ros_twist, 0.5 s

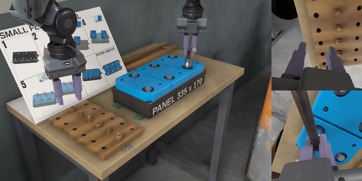R 120 -135 130, 1 1 -100, 80 60 1, 13. L 204 316 112, 0 0 -100, -34 -94 0, 40. Base. Camera -400 700 511, 60 -64 -48, -74 -68 -1

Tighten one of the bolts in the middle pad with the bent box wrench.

right_twist: {linear: {x: 0.003, y: 0.002, z: 0.000}, angular: {x: 0.00, y: 0.00, z: -0.35}}
right_gripper: {position: 0.000}
left_twist: {linear: {x: 0.000, y: 0.000, z: 0.000}, angular: {x: 0.00, y: 0.00, z: 0.00}}
left_gripper: {position: 0.040}
cmd_vel: {linear: {x: 0.000, y: 0.000}, angular: {z: 0.000}}
